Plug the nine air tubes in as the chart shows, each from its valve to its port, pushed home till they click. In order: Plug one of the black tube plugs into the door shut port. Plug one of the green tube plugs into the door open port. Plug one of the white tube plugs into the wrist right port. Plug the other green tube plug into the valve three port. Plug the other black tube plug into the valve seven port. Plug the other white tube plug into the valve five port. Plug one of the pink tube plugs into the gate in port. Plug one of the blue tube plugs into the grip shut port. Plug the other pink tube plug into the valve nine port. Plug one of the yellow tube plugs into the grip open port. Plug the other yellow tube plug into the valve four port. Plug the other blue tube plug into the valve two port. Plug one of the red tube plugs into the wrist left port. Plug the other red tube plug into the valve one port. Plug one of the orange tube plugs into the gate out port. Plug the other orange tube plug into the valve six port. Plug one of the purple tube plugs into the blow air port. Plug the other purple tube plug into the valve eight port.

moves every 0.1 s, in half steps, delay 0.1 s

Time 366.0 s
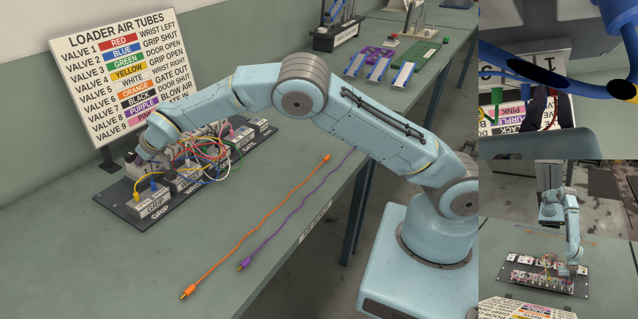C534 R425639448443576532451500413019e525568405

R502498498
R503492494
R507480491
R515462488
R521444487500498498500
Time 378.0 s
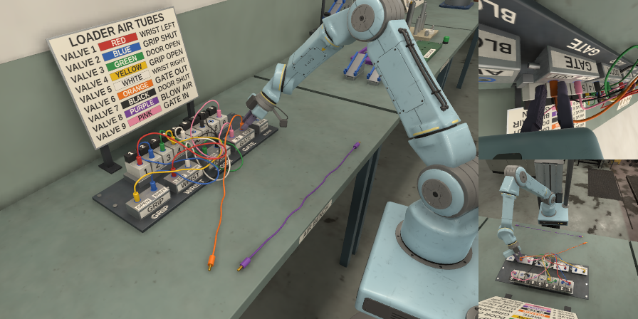C534 R497644500436576493511501401018e575552460

R520462498
R524446501
R520422502
R512408497500502498500
R502408482499508492500
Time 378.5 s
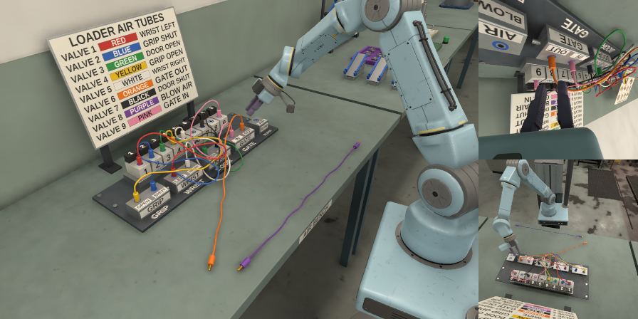C534 R502629500436576494511501401018e579545453

R494420466500516484500
R488442451499522478500
R484462437499526476500
R484476431499528476500
R484484431497528476500
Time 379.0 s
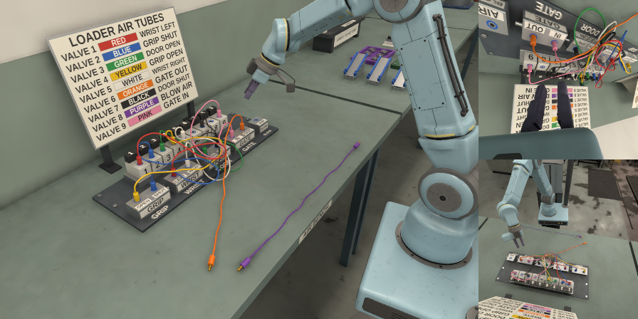C534 R500611488449586504492500400018e577534433

R484492433497526476500
R482498434495526474500
R482500436493526477500e466502454
R482502438493526477500
R484504437491526477500
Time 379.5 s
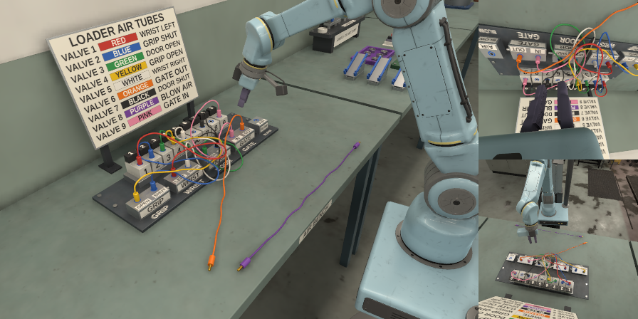C534 R495609469471595510467500406018e571532417

R485506439489528477500
R483508442487526477500
R483508440487526479500
R485510441487526479500
R487510443485526480500
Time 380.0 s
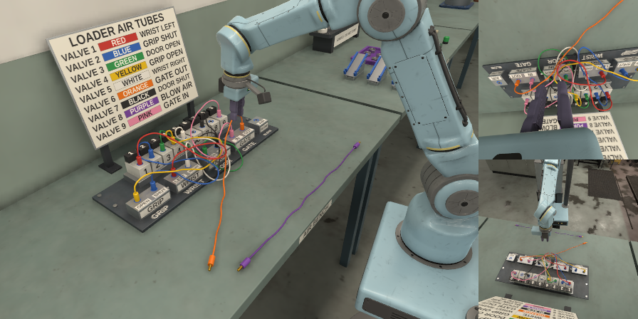C534 R491611452494600505444500417018e562534410

R485512443484526482500
R485512443484526484500
R485514443482526484500
R485514443480526484500
R485514443480526484500
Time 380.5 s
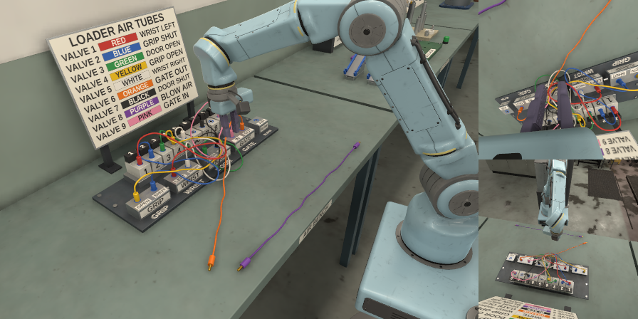C534 R488614437510599488424500434018e553539407

R485516445480526486500
R486518447480526488500
R487518445480526488500
R487520443478528488500
R485522443477528491500
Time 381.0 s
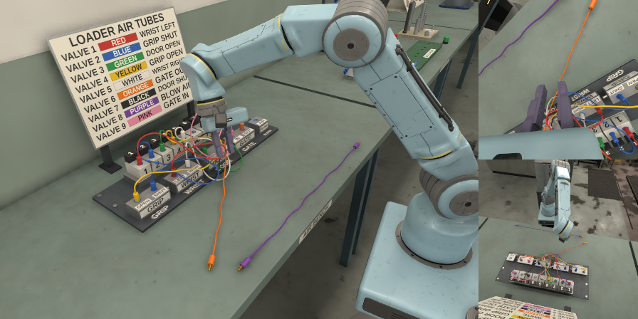C534 R484619421517593467410500456018e546544406

R485522445477526493500
R485524443477526493500
R485530443477526495500
R485532445475526497500e484512488
R485534445475526497500
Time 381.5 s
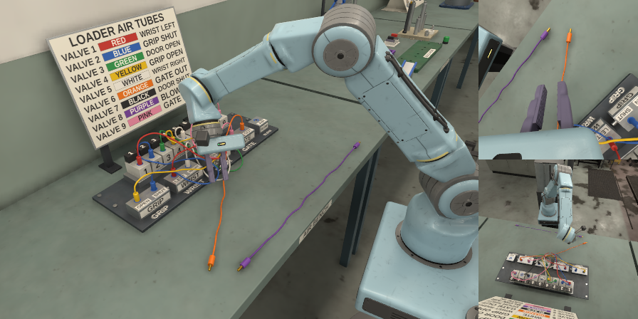C534 R480626405511582444402500480018e542548405

R485538443475526497500
R485542443476528499500
R487546445478528501500
R488546453480524502500
R491542463482518502500
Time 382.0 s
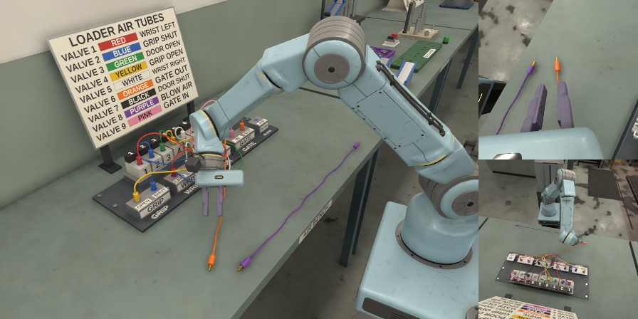C534 R476638390496567426400501506018e537552401

R497536474490512501500
R500528482496506500500
R501516490498502502500
R500508498
R502502500500500500500
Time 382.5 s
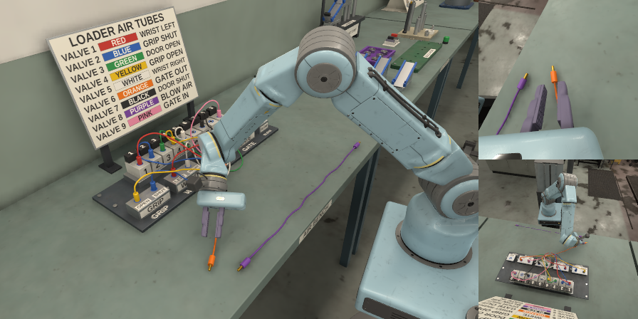C534 R476645384489562422401500514018e534555400

hold
R500500500
hold
R500500498
R499506492
R500514482
R501528472
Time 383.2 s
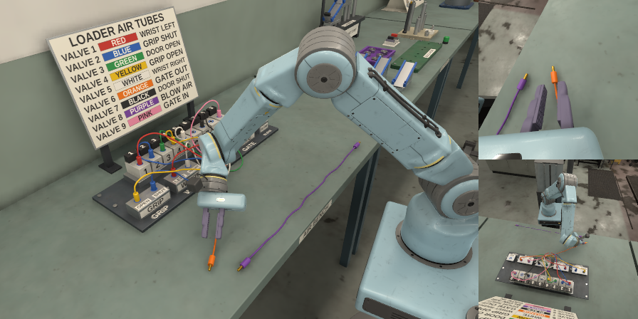C534 R476646383489562422401500514018e534556400

R498536466
R499536474
R501528490
R500518498
R500510498
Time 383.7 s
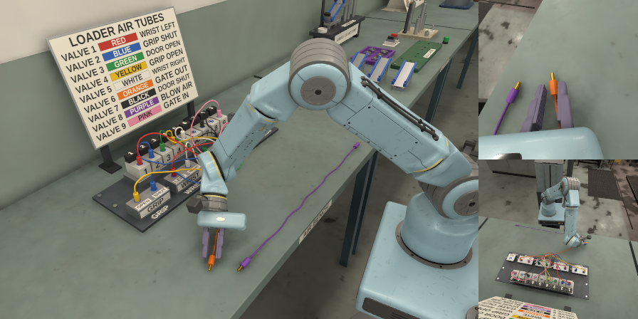C534 R476654377489562422401500514018e530560397

R500504500
R500502500
R500502500500500500481
R500500500
hold
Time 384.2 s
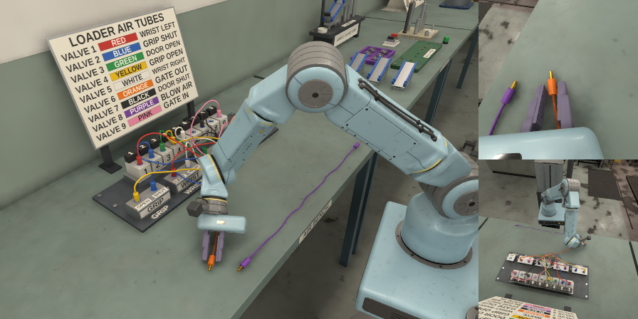C534 R476656377489562422401500514018e529561397

hold
hold
hold
R500486502
R498470504502498500500
